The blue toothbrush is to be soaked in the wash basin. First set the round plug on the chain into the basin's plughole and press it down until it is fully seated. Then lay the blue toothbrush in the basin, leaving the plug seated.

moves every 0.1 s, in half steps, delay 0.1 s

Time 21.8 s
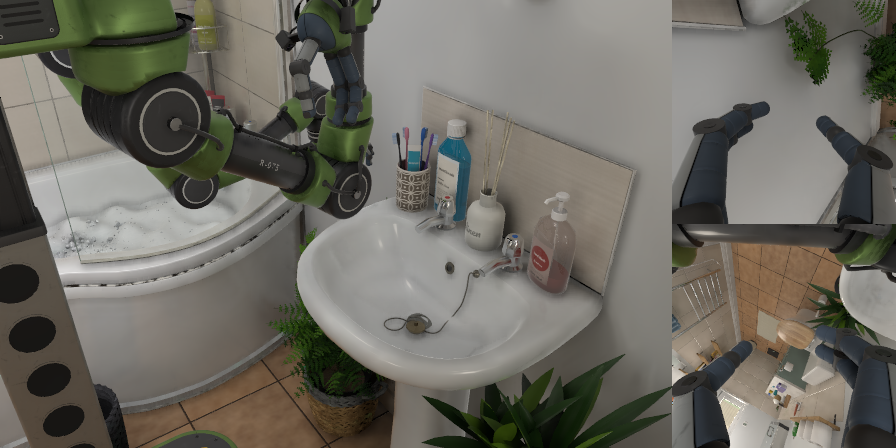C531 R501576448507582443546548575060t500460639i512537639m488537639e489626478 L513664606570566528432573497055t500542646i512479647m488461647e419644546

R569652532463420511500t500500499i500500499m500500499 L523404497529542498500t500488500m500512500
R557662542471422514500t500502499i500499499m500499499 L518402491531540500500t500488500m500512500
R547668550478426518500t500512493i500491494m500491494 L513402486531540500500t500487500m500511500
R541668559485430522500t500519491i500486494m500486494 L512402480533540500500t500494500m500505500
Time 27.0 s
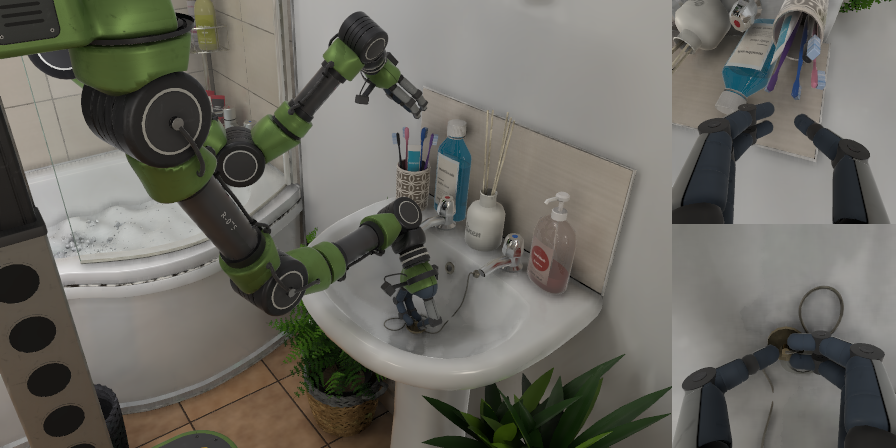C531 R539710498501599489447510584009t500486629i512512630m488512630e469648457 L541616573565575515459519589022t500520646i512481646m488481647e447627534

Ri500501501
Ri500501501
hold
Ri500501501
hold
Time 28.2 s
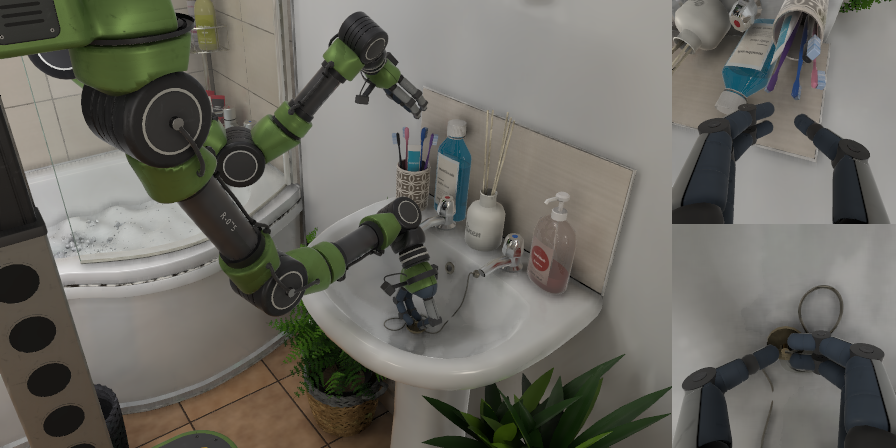C531 R540710499503599490447510584009t500486629i512512630m488512630e469648457 L541616573565575515459519589022t500520646i512481646m488481647e447627534

R507502524512500490500
R507502524512500490500
R508500522512502492500
R507500518509502494500t500500501i500502502
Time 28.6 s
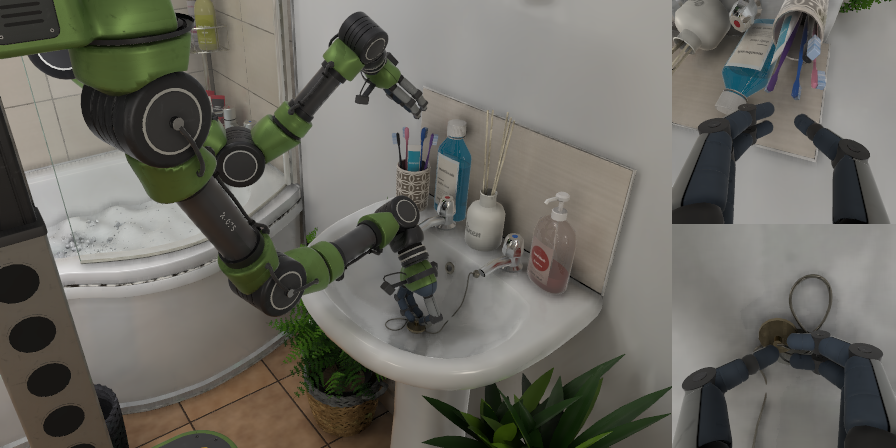C531 R541710502507600496448507585008t500487629i512512631m488512630e468648457 L541617573565575515459519589022t500520646i512481646m488481647e447627534

R506500511507500495500
R503500507i500502501
hold
hold
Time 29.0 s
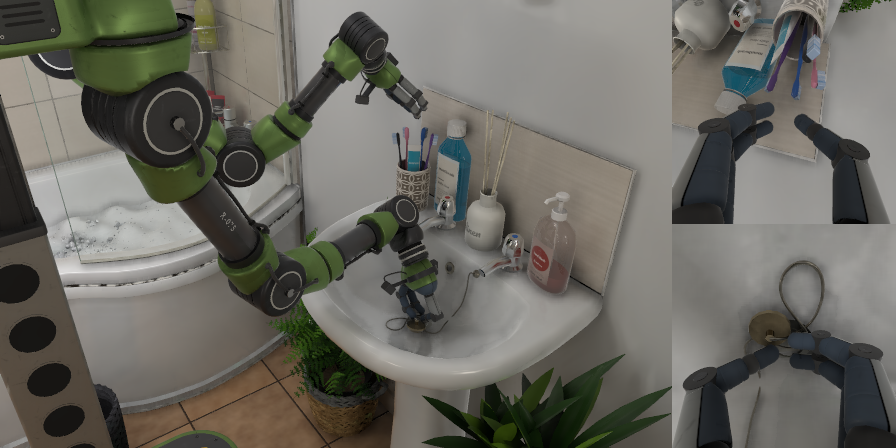C531 R542710504509600499448505585009t500487630i512513632m488512630e468648457 L541617573565575515459519589022t500520646i512481646m488481647e447627534

Ri500500499
Ri500499499
R498498500t500499499
R498490500
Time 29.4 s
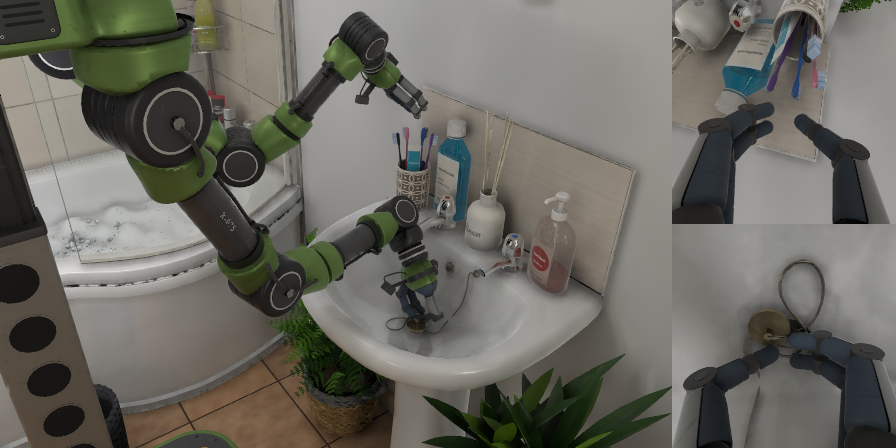C531 R542710504509600499448505585009t500487630i512513631m488512630e468648457 L541617573565575515459519589022t500520646i512481646m488481647e447627534

R498478500
R496472497498506502500
R493472493495510503500t500500501
R493478486493518507500
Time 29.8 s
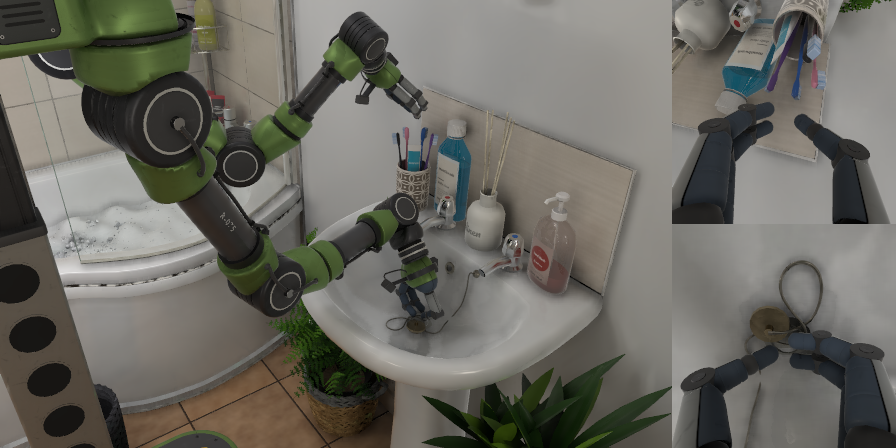C531 R542707504509600498450506586010t500486629i512513631m488512630e469648457 L541617573565575515459519589022t500520646i512481646m488481647e447627534

R490486478492524511500
R489496475489526512500
R487504475489526512500
R489512482492520509500
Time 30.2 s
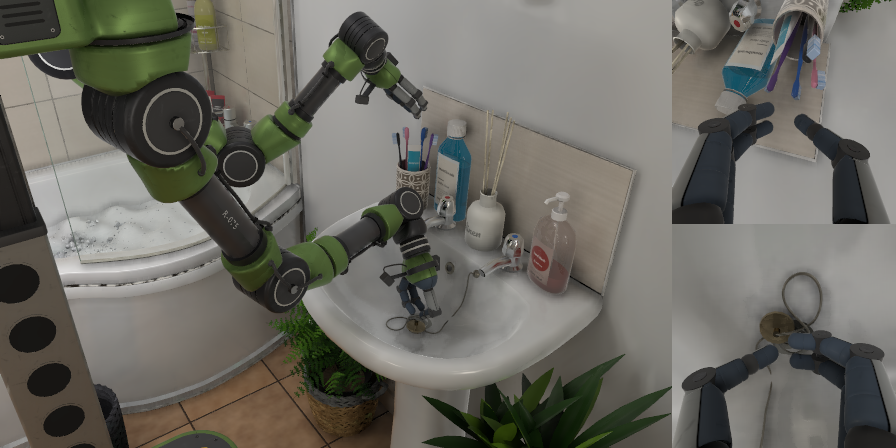C531 R540706500503600493460508592010t500486630i512513631m488512630e471646459 L541617573565575515459519589022t500520646i512481646m488481647e447627534

R493518486
R495520493
R497518495
hold
